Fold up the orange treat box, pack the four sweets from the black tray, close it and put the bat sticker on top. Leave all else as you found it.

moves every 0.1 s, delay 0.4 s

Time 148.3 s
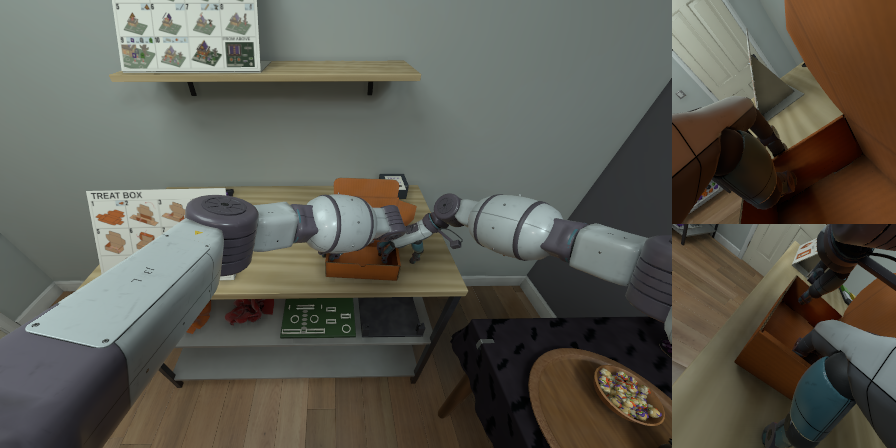C540 R556668409497599511400496508076t522510653i529605655m506607654e630574313 L495661404470595503595530489000t523455651i527431654m509444578e451575339

hold
hold
Li489523489
L502509503t497490497i488519492
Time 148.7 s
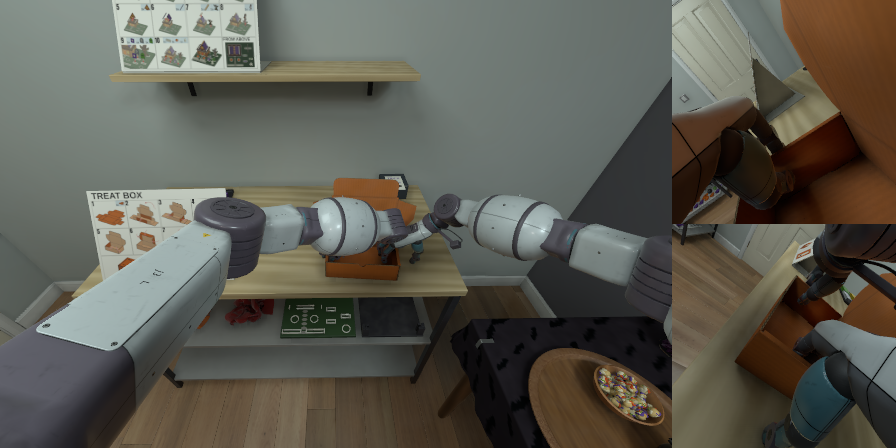C540 R556668409497599511400496508076t522510653i529606655m506607654e630574313 L496662403467594503594533489000t524452650i533429655m509444578e454576339

L501511502t498494499i491517493
Ri502502500 L501512499499501501500t501498500i500517493
L501513498t501499500i502516494
L501515499i502513495
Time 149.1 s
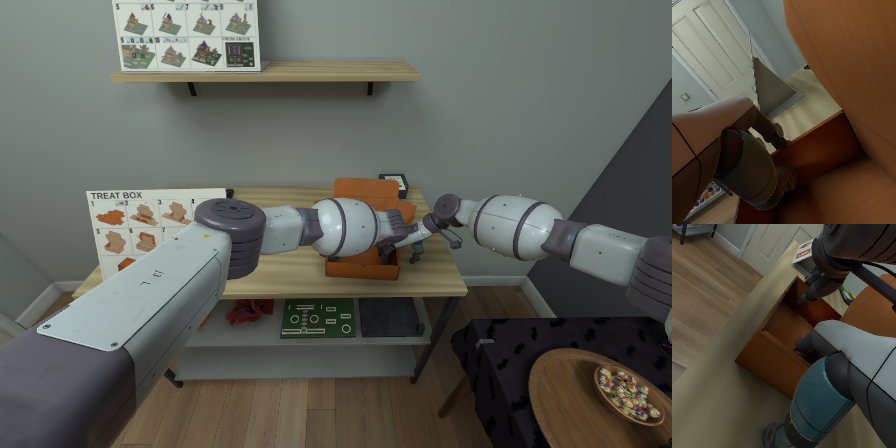C540 R556668409497599511400496508076t522510653i529606655m506607654e630574313 L496663404468595504594532490000t523452649i531428655m509444578e454577339

L502517499499501501500t501499500i502512496
Ri502502501 L502518498t500499500i501511496
hold
Lt500499500
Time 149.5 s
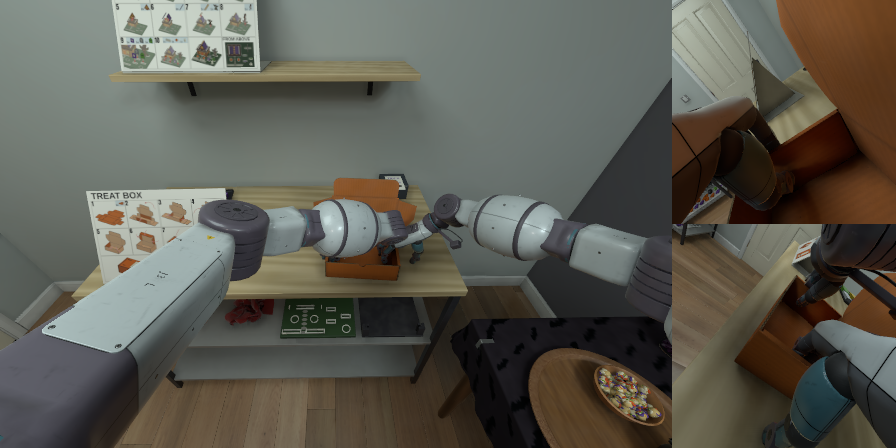C540 R556668409497599511400496508076t522510653i530606654m506607654e630574313 L496664404467594503594534489000t522454650i525429654m509443577e455578339

Li502510497
hold
L501518499501500500500t500501501i501508498
L502518499501500501500t500503501i501506498
L502519499501501502500t499504501i500505498
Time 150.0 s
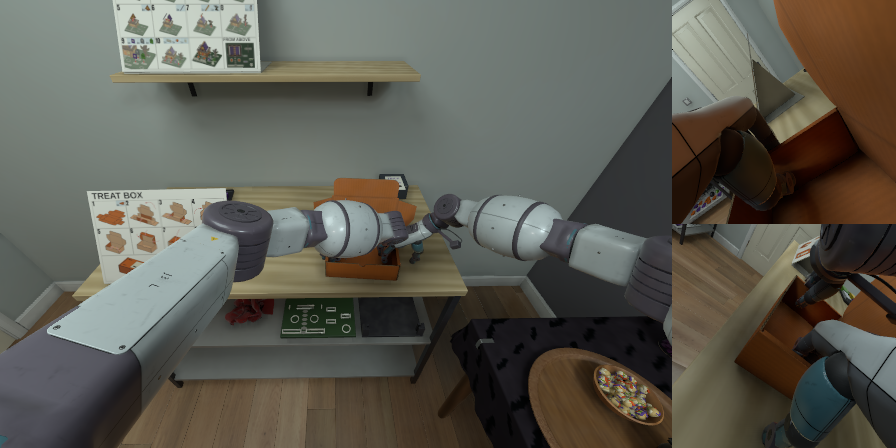C540 R556668409497599511400496509076t522510653i530606655m506607654e630575313 L496664404465594502593535488000t522455651i524429654m509442577e457578339

L502519499502501503500t500504501i501504499m500502502
L502520498502500503500i500504499m500502503e510507497
Ri503503501 L502520498501500502500t500503500m500503504e511506497
L502520499501501502500t500502500i500504499m500503504e508508497
Lm500503504
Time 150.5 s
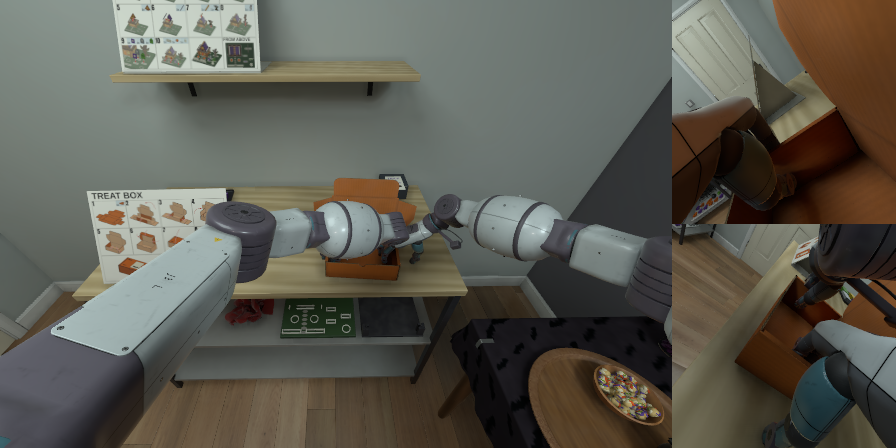C540 R556668409497599511400496509076t522510653i529606655m506607654e630575313 L496664405463593502592537488002t522457651i524428654m509442577e458578339

Lm500503504
Ri503502500 Lt500501501i501505499m500503504
Lm500503505
hold
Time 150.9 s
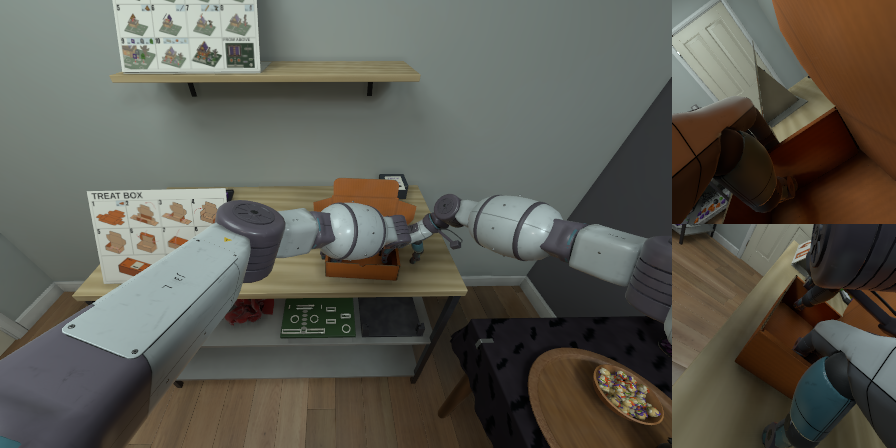C540 R556668409497599511400496509076t522510653i530606655m506607654e630575313 L496664405459591503590541489006t522461652i524427655m509442579e462578338

Ri503502500
hold
hold
Ri503502500 Lm500502505
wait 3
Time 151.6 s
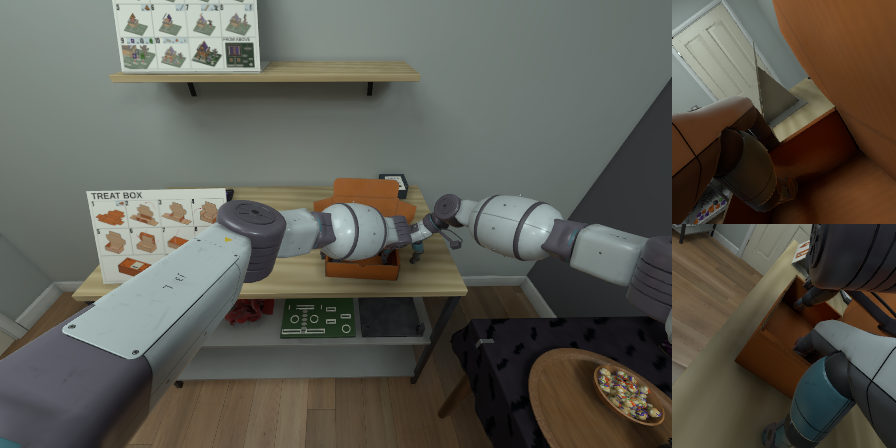C540 R557668409498599512400497509077t522510653i530607655m506607654e630574313 L496664404458591503590542489008t522462653i524425655m509444580e462578338

Ri503501500
hold
hold
Ri502501501
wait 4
L499516499500500496500t500501500i500504499m500502505
L498512499500500492500t500506500i499496499m500500505
Ri501501500 L497507499500501491500t500510500i499489499m500501510
L496503499500501491500t500511500i499487499m500501507
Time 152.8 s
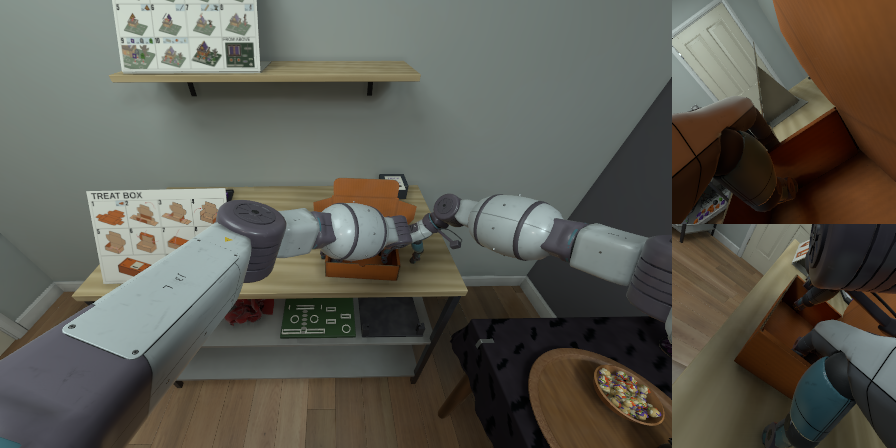C540 R557668409498599512400497509077t522510653i530606655m506607654e630574313 L496664404458591503590542489008t522462653i524425655m509444581e462578338

L495498500500500491500i499488500m500500506
Ri501499501 L495494501499500491500i499494500m500500505
L497490501499500491500m500500506
L498488500499500491500m500500504e478488501
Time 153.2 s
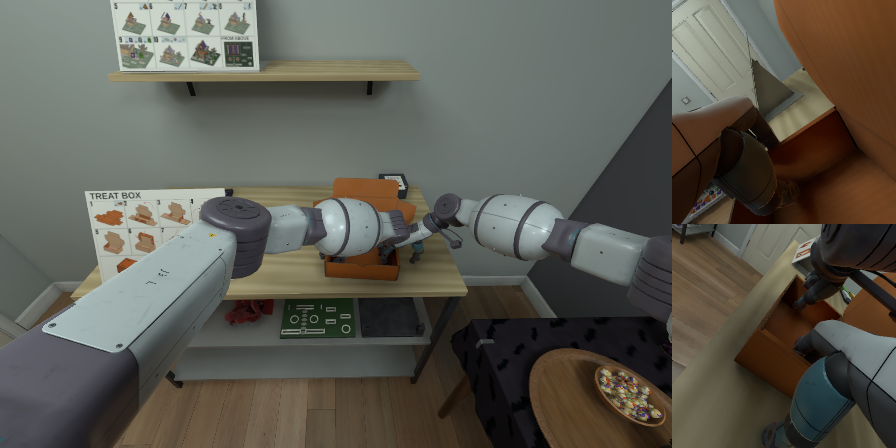C540 R556668408497599511400496508077t522510653i531607654m506607654e630574312 L497663403468595502594532488017t522469653i523418655m509446585e456576338

Ri499500500 L498482499498500488500i500501500m500500501e472486501
L497474500497500486500e465485500
L495470501497500484500e463481500
L496472500497500485500e467475500
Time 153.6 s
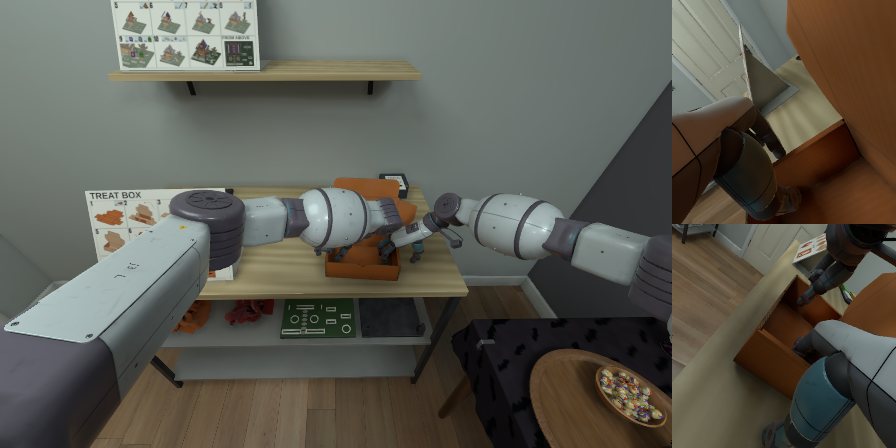C540 R557668408498599511400497508076t522510653i531606655m506607654e631574312 L496659403479598502597521488027t521474653i522409655m509446592e445573339

L498482501498500490500e481480500
Le494494500
hold
Ri500501500
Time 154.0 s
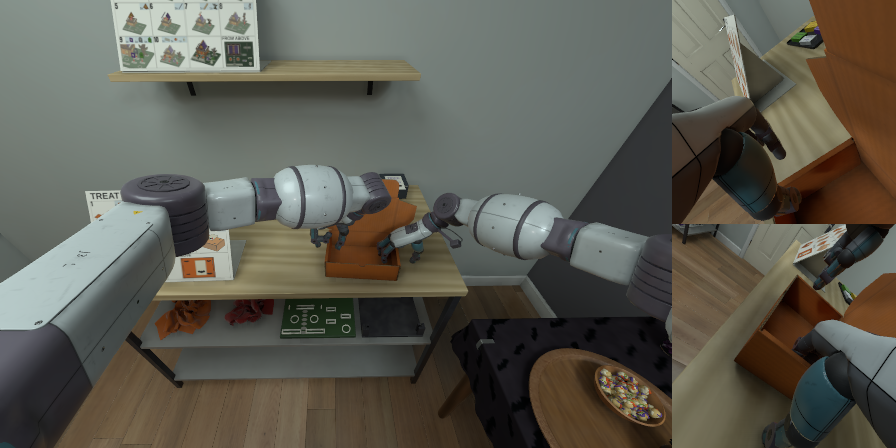C540 R556668409498599511400497508077t522510653i530606655m506607654e630574312 L495647403498600500599502488027t521475653i522410655m509446593e431565340

hold
L499503501499500500500
Lt500501501i500498501m500500501
Lt500509502i501489502m499501512
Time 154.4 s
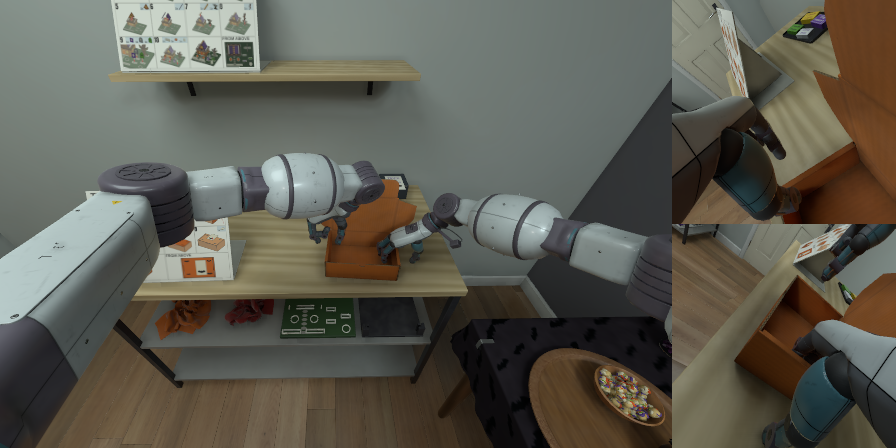C540 R556668409498599511400497508077t522510653i530606655m506607654e630574312 L495642403507600499599493488027t521475653i522410655m509446593e426560340

Lt500521502i500475501m498485539
Lt500529500i505467498m497449556
Lt500529497i505473497m498433547
Lt500520497i506486498m499447522
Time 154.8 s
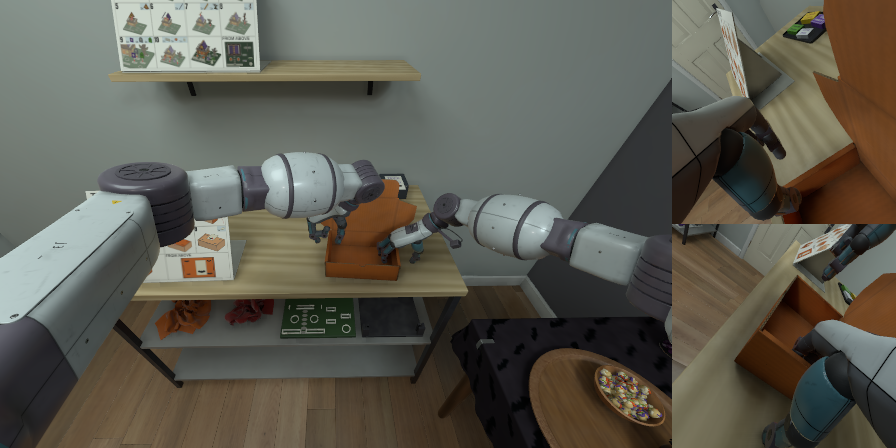C540 R556668409498599511400497508076t522510653i530606654m506607654e630574312 L495641403507600499599493488028t521476653i522408655m509446594e426560340

Li504495499m500472503
Li502499500m500485499
hold
R501506499t500502500i500498500 L489500498497507496500t500497501i500503501m500506500e481489498
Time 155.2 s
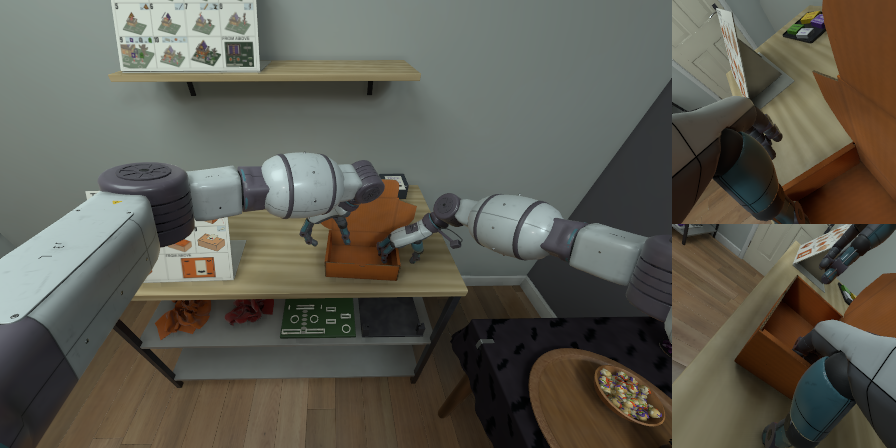C540 R556668409498599511400497508076t522510653i530606654m506607654e630574312 L495642403507600498599493488104t521507654i527373654m506392654e426560340

R501499499t500506500i500496500m500498500 L470495493494519489500t500493501i500507501m500512500e445476490
R501484499t500510500i500492500m500497500 L454488489491527484500t500490501i500511500m500512500e421476478
R500465497t499500500i500499500m500498500 L448486485490530482500t500489500i500510499m500509500e417489468
R501453496t500497500 L449487483491530483500t500490500i500509499m500509500e423500462
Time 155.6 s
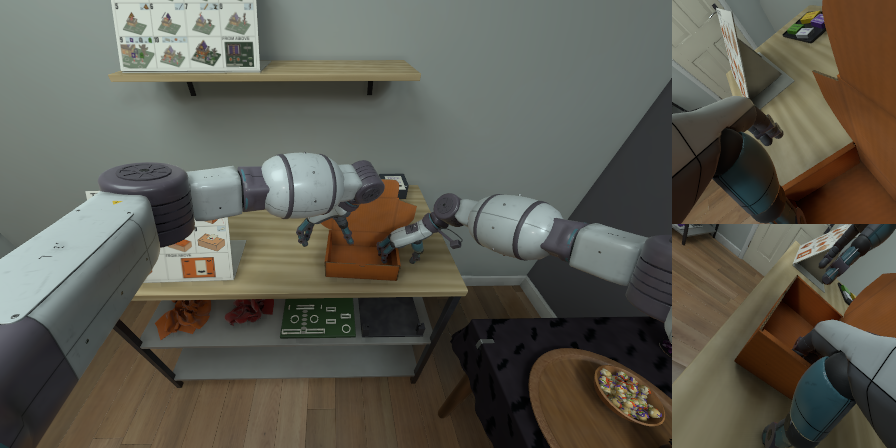C540 R556668408497599511400497508076t522510653i529606654m506607654e630574312 L495642403508600498599492486119t521514652i530371654m506371654e426560340

R504454493499501498500t500495500 L450490482493529485500t500490500i500509500m500510500e431503460
R506461490497506497500 L451493480496526489500t500489500i500510500m500511500e438500460
R508468485494514496500 L450494478500523494500t500489500i500511500m500511500e444496458
R508478477492521493500 L449497473504520498500t500488500i500506500m500505500e448495455
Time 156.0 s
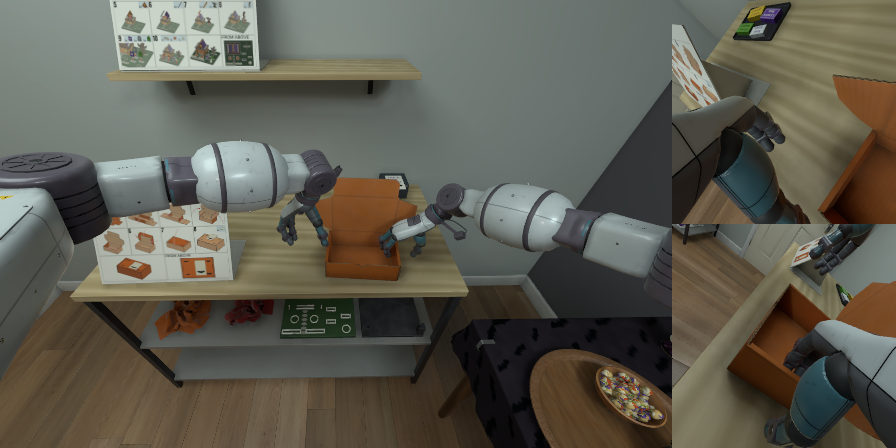C540 R557657408500599511400499508068t521515653i529602654m506604654e634569311 L477636397525595479582468452096t522502653i529384654m506386654e398552332

R508483473491526491500 L449497470508517501500t500496500i500506500m500504500e450494451
R509488469490529490500 L448499467510515503500t500496500i500504500e452495447
R510490467490531490500 L448500466511515504500t500499500i500501500m500501500e454496442
R512492467492532491500 L447500467512515505500t500491500i500506500m500504500e457496436
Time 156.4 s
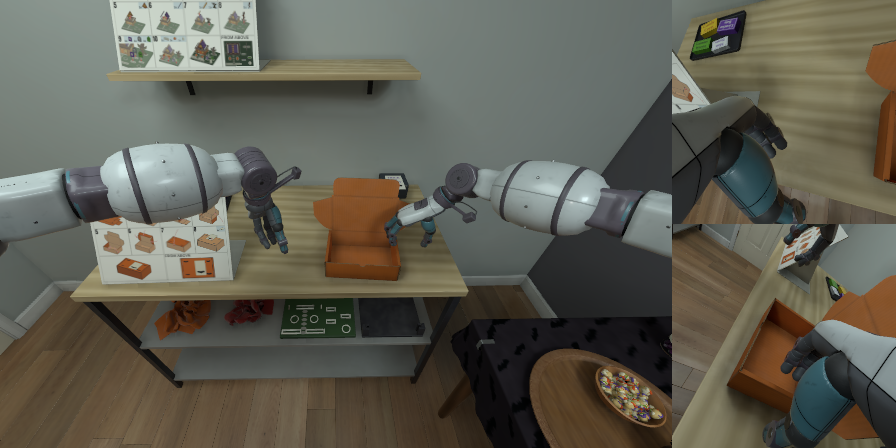C540 R560641401506600505403505522072t521512653i530604654m506604654e640557307 L455632388526591467554458427070t522489653i529397654m506400654e371551314

R515494465494531493500 L447500467512515505500t500499500i501501500m499500500e460496431
R517497461496531496500 L447499467512515504500t500495500i500504500m500501500e464496426
R520501457498531498500 L447500466512515504500t500503500i500498500m500498500e469497421
R522501455501530500500 L447498466512515504500t500502500e475494418
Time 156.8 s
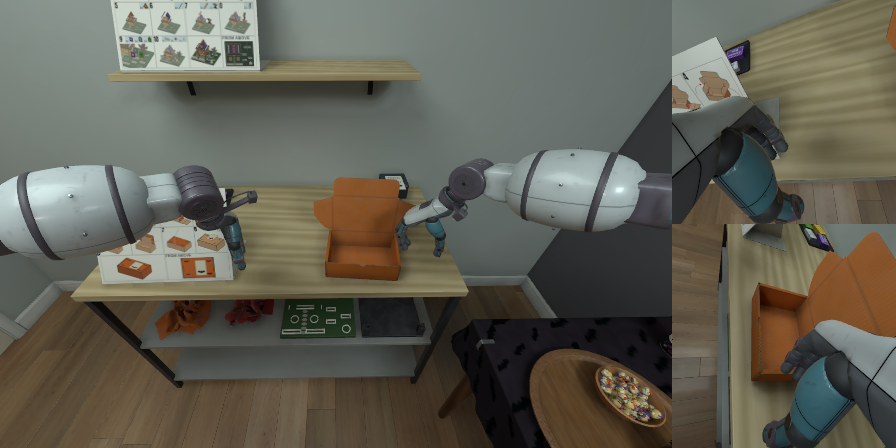C540 R564634387519597486423524559072t521512653i530605654m506604654e647544302 L432631374514596478536474410062t522484653i529401654m506402654e350549291

R523503453503530501500 L447499466512515504500
R524507451503530501500 L457501471509512504500
R523506452503530501500 L478501486505505502500
R523506453503530501500e518505452 L495501498501501500500
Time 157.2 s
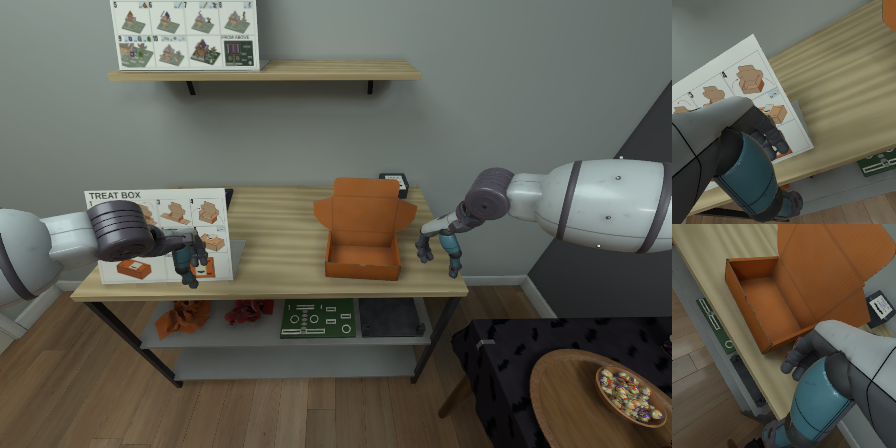C540 R572633369514595474459530586072t521512653i529605654m506604654e655540290 L408630361504600495515494401058t522481653i530403654m506402654e334547259

R524507454503530501500e515503453
R519505463503524500500
R509503480501512500500
hold
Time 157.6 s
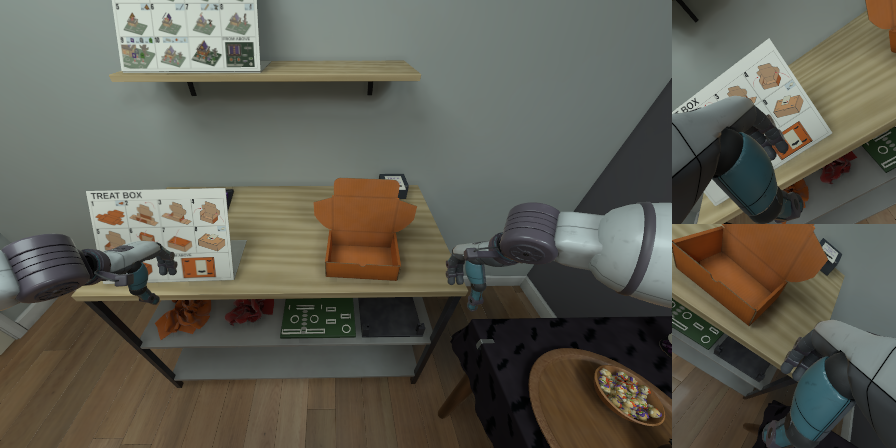C540 R582635349501597476501524597072t521512653i529605654m506604654e666543269 L394630352500600507501507400060t521482653i530402654m506402654e329544233

hold
hold
hold
hold
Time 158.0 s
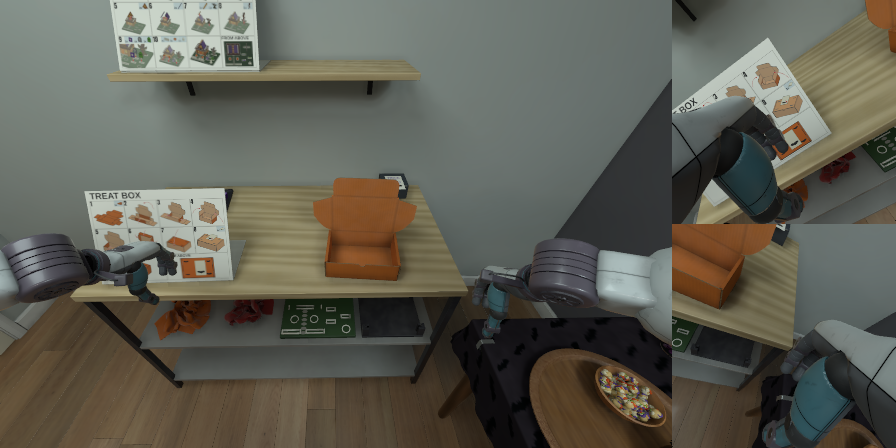C540 R588636336493598481528520594072t521512653i529605654m506604654e671544252 L394630352500600506501506400060t521482653i530402654m506402654e328544232

R501499498 L501499499
L501499499
R500500499
hold
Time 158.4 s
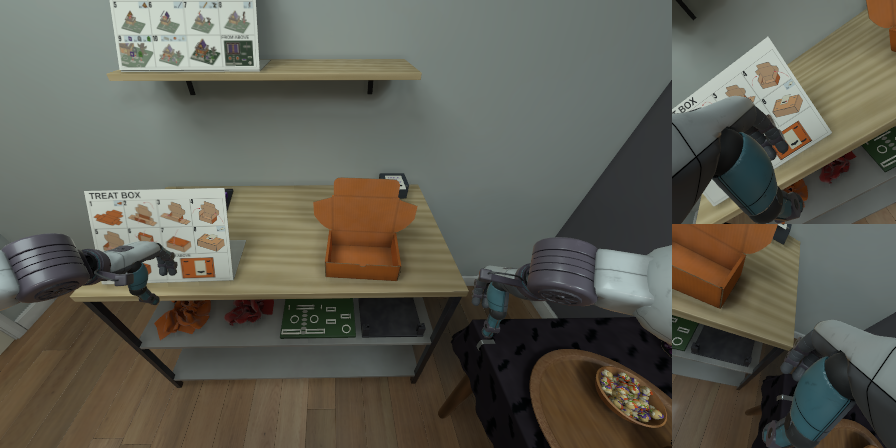C540 R588636336494598480527521594072t521512653i529605654m506604654e671544252 L394630352500600506501506400060t521482653i530402654m506402654e329544232

hold
R500500500
B501501501
B503504502
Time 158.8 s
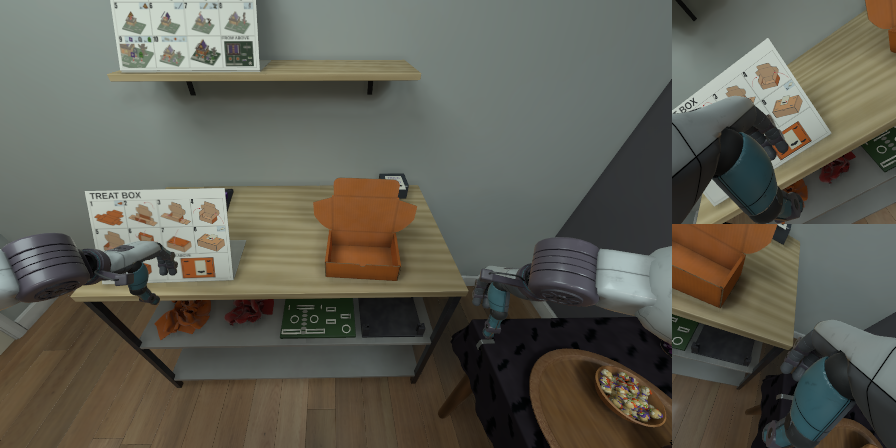C540 R588636335494598480527521594072t521512653i529605654m506604654e671544252 L394629352500600506501506400060t521482653i530402654m506402654e329544232

B505508503
B508511504
B510514506
B512518508
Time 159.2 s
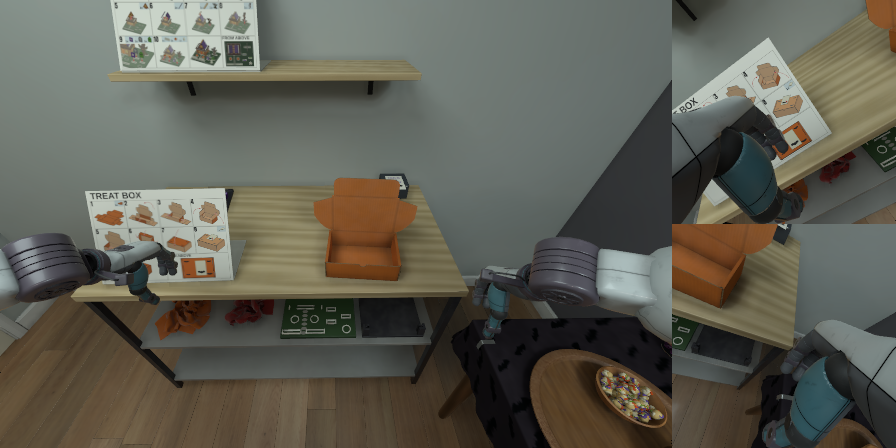C540 R588636335494598480527521594072t521512653i529605654m506604654e671544252 L394629352500600506501506400060t521482653i530402654m506402654e329544232

B515521509
B517523510
B518526511
B520529512
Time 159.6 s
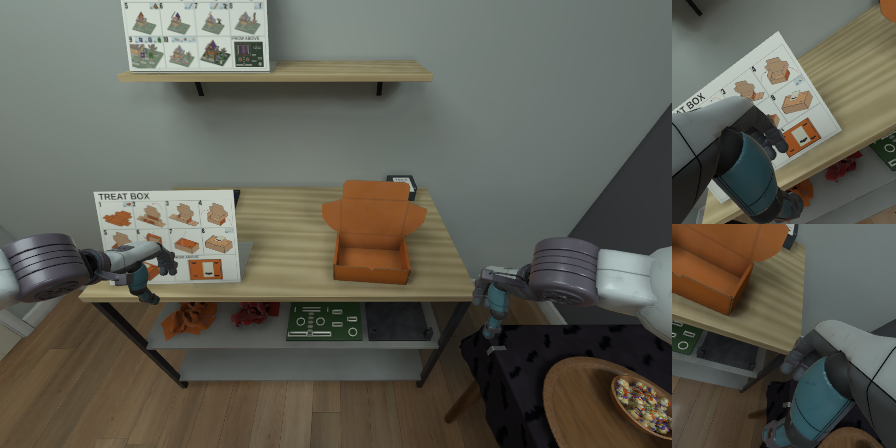C540 R588636335494598480527521594072t521512653i529605654m506604654e672544250 L394629352500600506501506400060t521482653i530402654m506402654e330544232

L499501500 B522531513
B523533514
B524535515
B525536516
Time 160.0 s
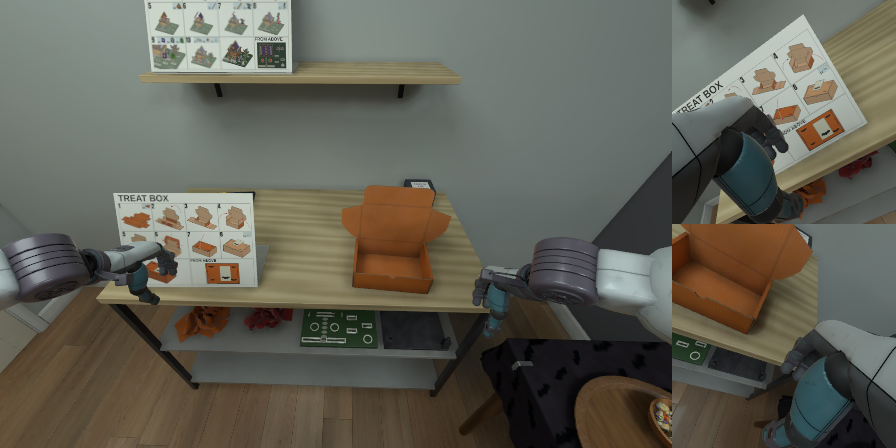C540 R588636335494598480527521594072t521512653i529605654m506604654e671544252 L394629352500600506501506400060t521482653i530402654m506402654e328544232

B526537516
B526538516
B527539517
B527540517
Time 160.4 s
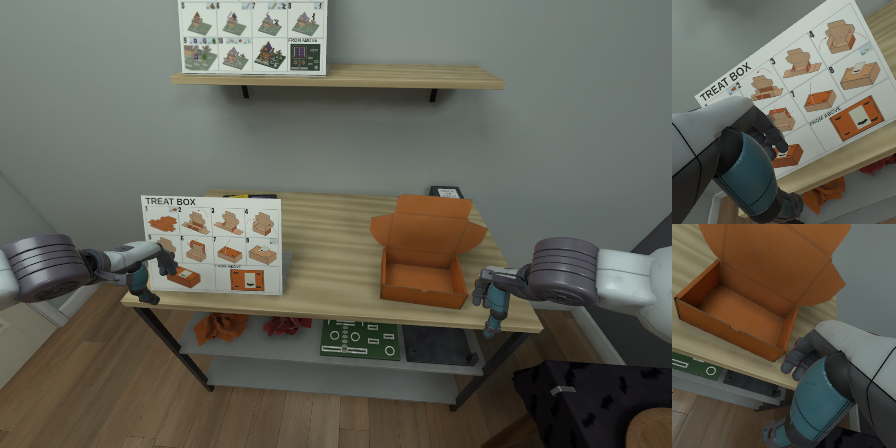C540 R588636335494598480527521594072t521512653i529605654m506604654e673544249 L394630352500600506501506400060t521482653i530402654m506402654e331544232

B527540517
B527539516
B527538516
B526537516
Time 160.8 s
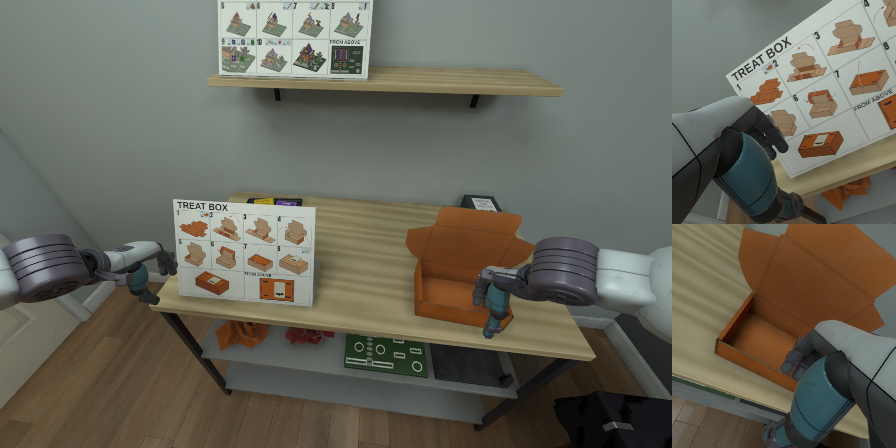C540 R588636335494598480527521594072t521512653i529605654m506604654e673544249 L394630352500600506501506400060t521482653i530402654m506402654e331544232

B525536516
B524535515
B523533514
B521531513
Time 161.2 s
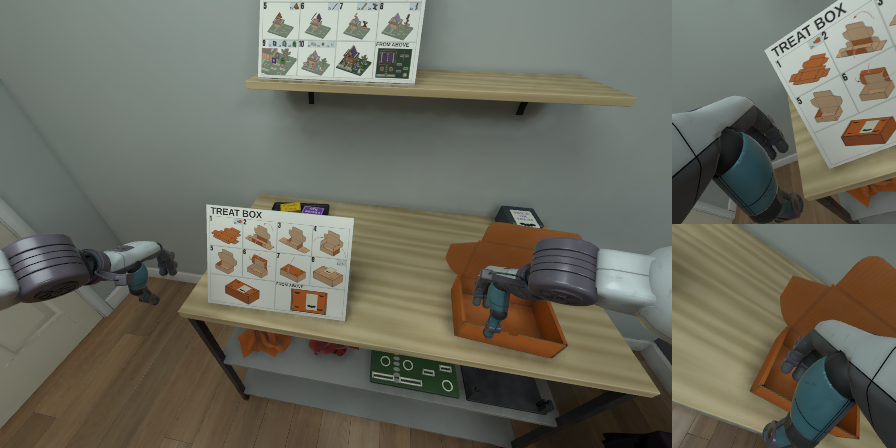C540 R588636335494598480527521594072t521512653i529605654m506604654e673544249 L394630352500600506501506400060t521482653i530402654m506402654e331544231

B520528512
B518526511
B516523510
B514521509
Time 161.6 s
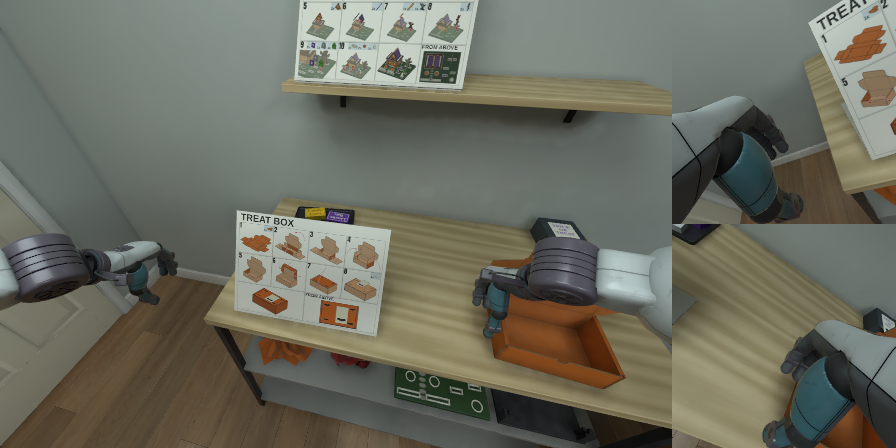C540 R588636335494598480527521594072t521512653i529605654m506604654e673544250 L394630352500600506501506400060t521482653i530402654m506402654e331544231

B512518508
B510514506
B508510504
B506507503
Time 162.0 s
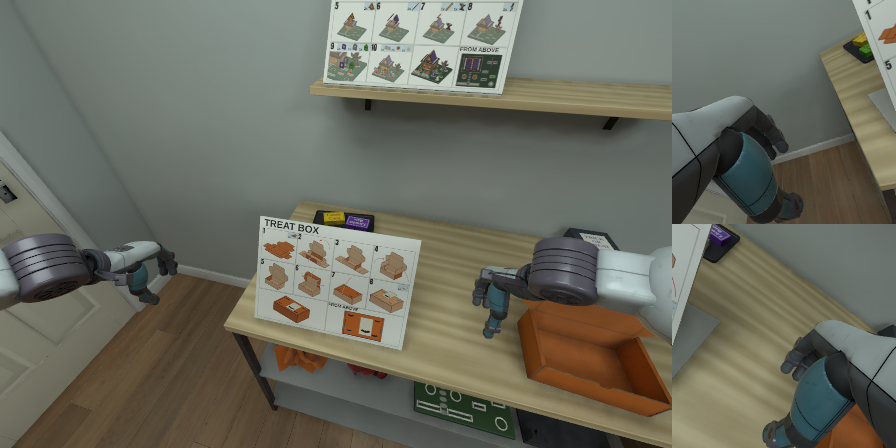C540 R588636335494598480527521594072t521512653i529605654m506604654e672544250 L394630352500600506501506400060t521482653i530402654m506402654e330544231

B503504502
hold
hold
R503501530502500499500t500502500i500498500m500499500
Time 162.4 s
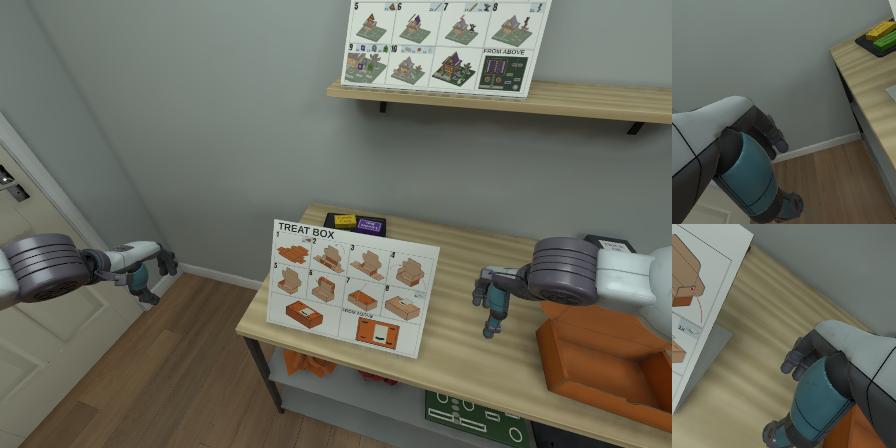C540 R588636335494598480527521594072t521512653i529605654m506604654e672544252 L394630352500600506501506400060t521482653i530402654m506402654e329544232

R505502563504500499500t500503500
R504503577504501499500t500509500i500494500m500497500e484498550
R504503578504501498500t500501500i500499500m500499500e482495550
R504502576505500498500m500499500e480497548
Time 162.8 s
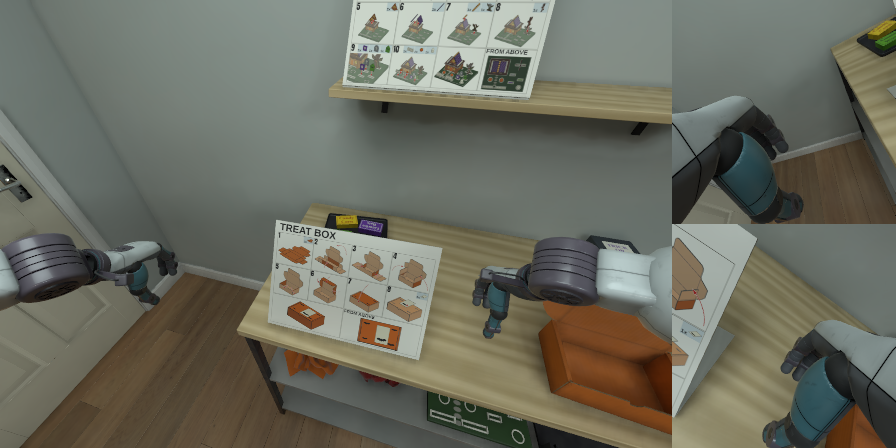C540 R588636335494598480527521594072t521512653i529605654m506604654e671544252 L394630352500600506501506400060t521482653i530402654m506402654e329544232

R503501572506500499500t500497500i500501500e478500545
R498501569506501499500e475501545
R490502567505501498500e472502547
R479505562505500498500e468504548
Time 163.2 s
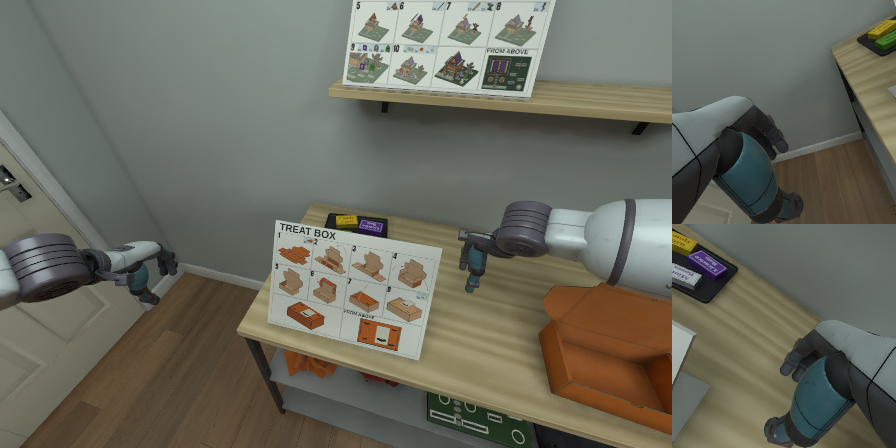C540 R590637369496599485528515595065t522516653i529601654m506602654e665543271 L394630352500600506501506400060t521482653i530402654m506402654e329544231

R470506557e465506546
R460503553504500499500e460506546
R453504547504500499500e456507546
R449507544503499499500e452509544
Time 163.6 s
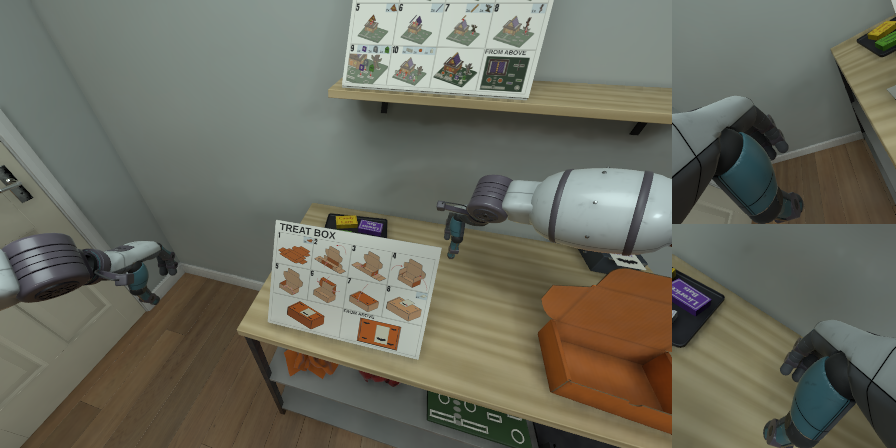C540 R588638399497600491529509595067t521514653i529602654m506602654e653543292 L394630352500600506501506400060t521482653i530402654m506402654e328544232

R447506544503499499500e449509541
R446505544503500499500e446510538
R446507543503500499500e443512536
R446507543503499499500e440513533
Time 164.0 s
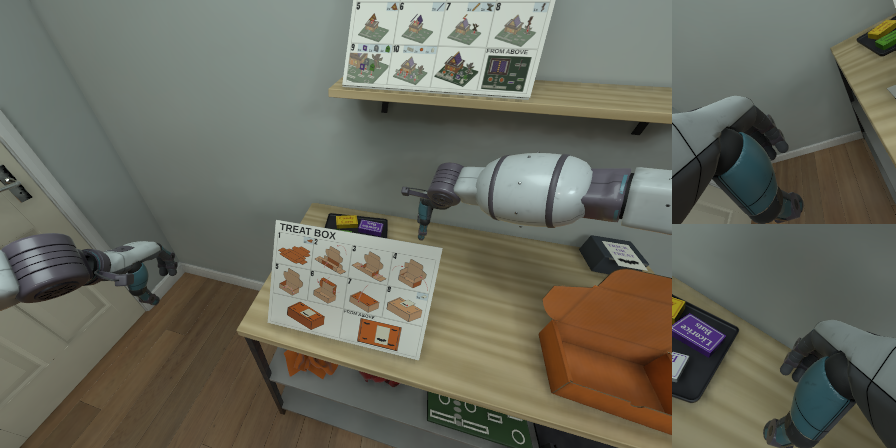C540 R573641418498600494529506595067t521514653i529601654m506602654e636545312 L394630352500600506501506400060t521482653i530402654m506402654e329544232

R449507541503499499500e440514528
R463518530503500499500e451518519
R479528517e467520510
R492521507
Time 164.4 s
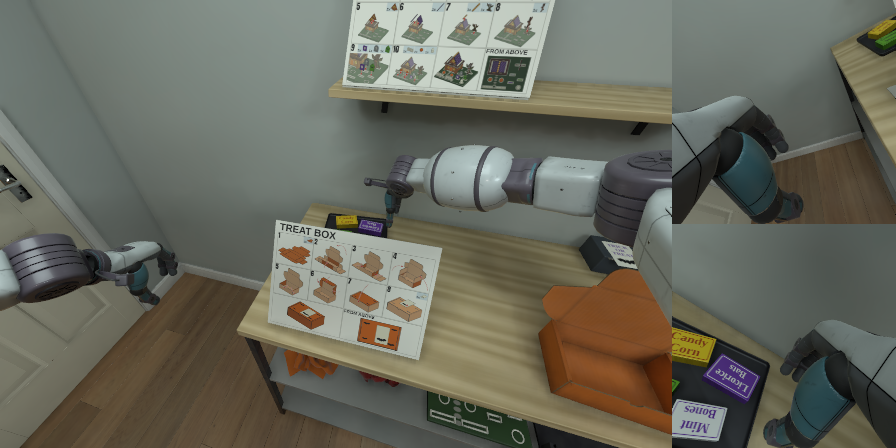C540 R548644440499600497529503596067t521514653i529601654m506602654e613550329 L394630352500600506501506400060t521482653i530402654m506402654e329544232

hold
hold
hold
hold
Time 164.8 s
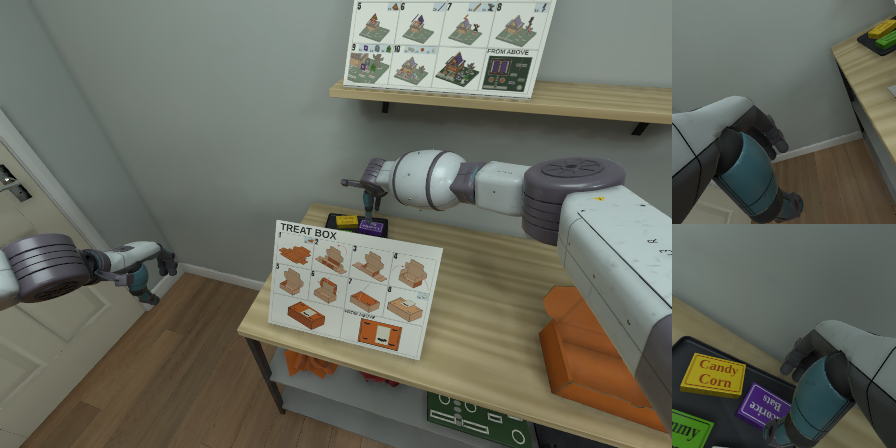C540 R534652451500600499528501596067t521514653i529601654m506602654e592557337 L394630352500600506501506400060t521482653i530402654m506402654e329544232

hold
R499500501
R499500501
hold
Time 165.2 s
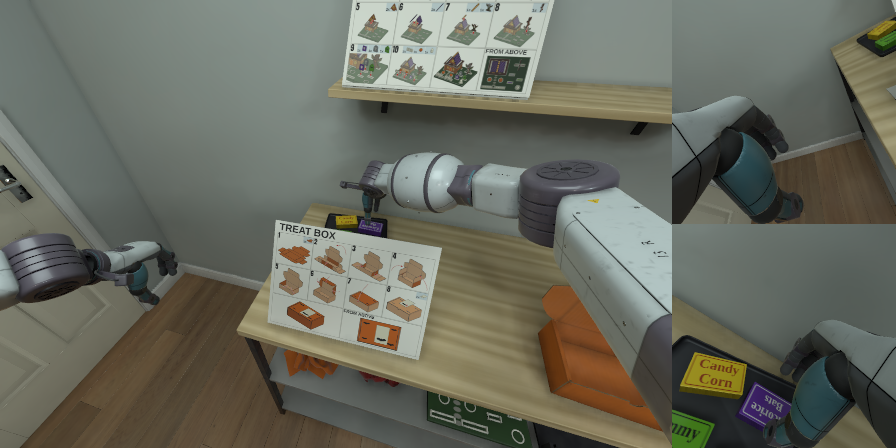C540 R534653451500600500528500596067t521514653i529601654m506602654e591558338 L394630352500600506501506400060t521482653i530402654m506402654e329544232

hold
R500513499t500499500i500502500m500501500
R500526497500501500500t500497500i500503500m500503500
R500530496
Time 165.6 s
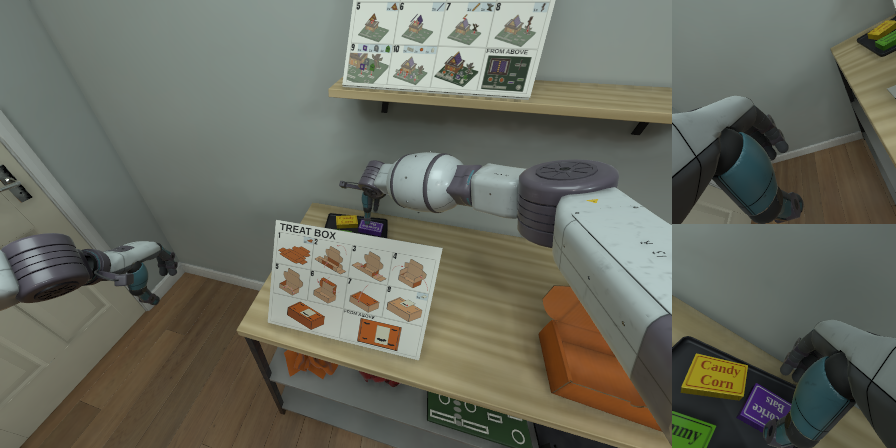C540 R534653451500600500528500596067t521514653i529601654m506602654e591558338 L394630352500600506501506400060t521482653i530402654m506402654e329544232

R500522499e494510500
R500518500
R499517499
R500511499
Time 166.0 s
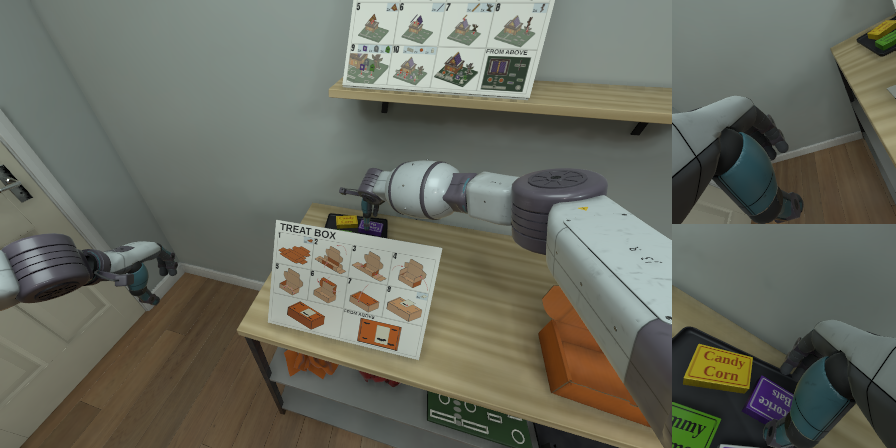C540 R534660450500600499529501596070t521513653i530603654m506604654e589562338 L394630352500600506501506400060t521482653i530402654m506402654e329544232

hold
hold
hold
Rt500502500i500498500m500499500
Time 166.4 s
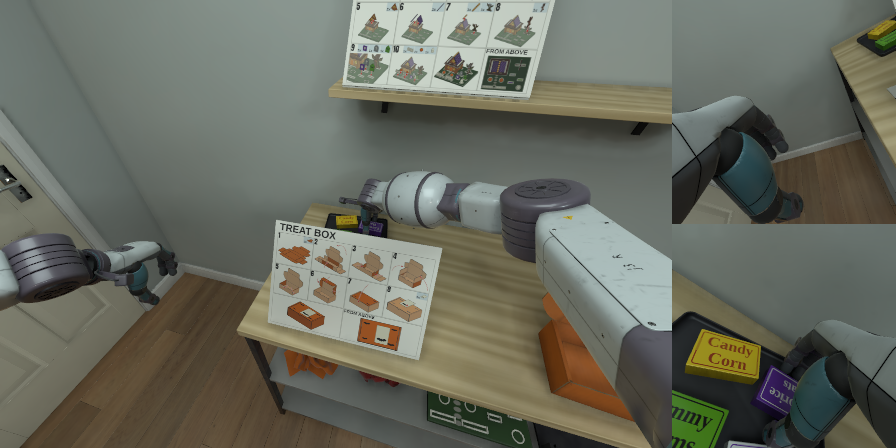C540 R534668450500600500529500596073t521512653i530604654m506605654e587566338 L394630352500600506501506400060t521482653i530402654m506402654e329544232

Rt500505500i500495500m500495500
Rt500506500i500495500
Ri500495500m500495500
Rt500504500i500495500m500495500
R501502501t500504500i500495500m500495500
Rt500504500i500495500m500495500
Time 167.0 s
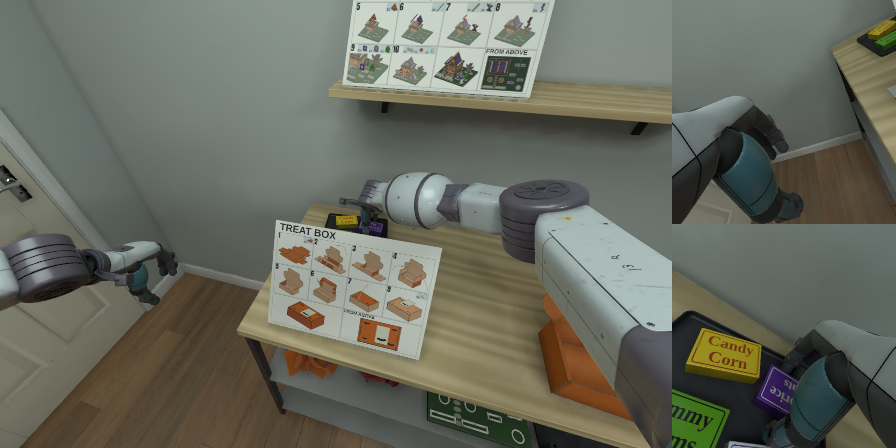C540 R534668450500600500529500596071t521512653i529602654m506604654e587567338 L394630352500600506501506400060t521482653i530402654m506402654e329544232

Rt500504500i500495500m500495500
Rt500505500m500495500
Ri500496500m500495500
Rt500505500i500496500m500495500
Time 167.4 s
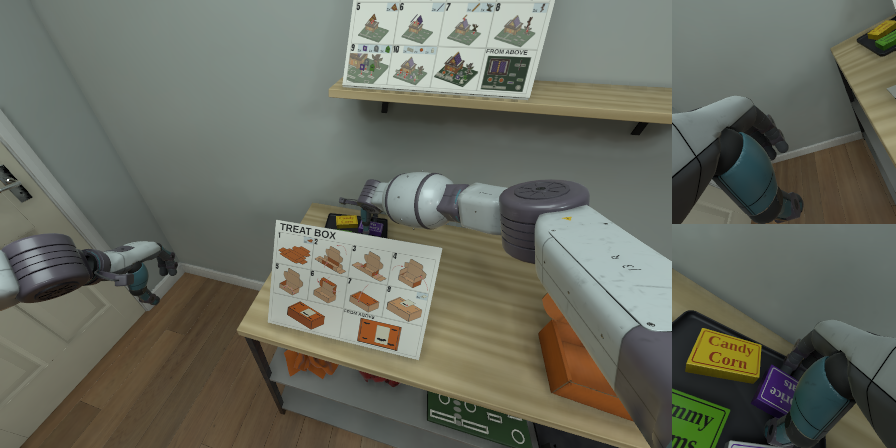C540 R534668450500600500529500596061t521516653i529596654m506597654e587567338 L394630352500600506501506400060t521482653i530402654m506402654e329544232

Rt500501500i500496500m500501500
Ri500496500m500501500
R500502500t500505500i500499500m500498500
Rt501509499i500497499m500496499
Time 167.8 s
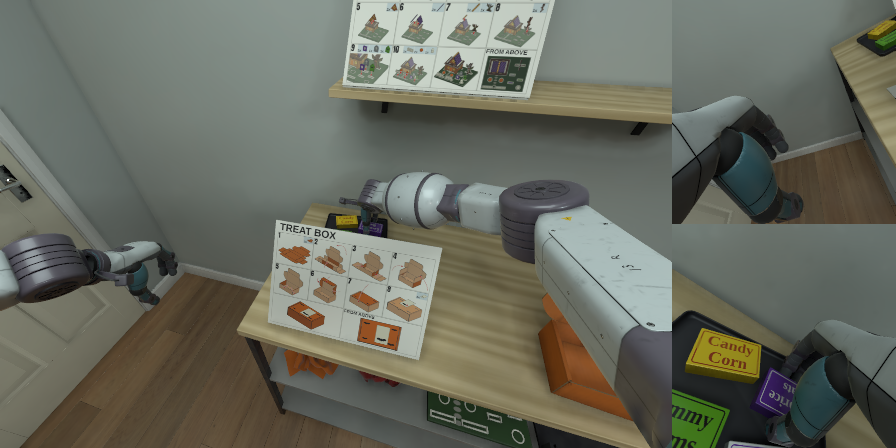C540 R534668450500600500529500596054t521518653i529592654m506592655e587567338 L394630352500600506501506400060t521482653i530402654m506402654e329544232

Rt501513499i500494499m500495499
hold
Rt501513498i500493499m500495499
hold
hold
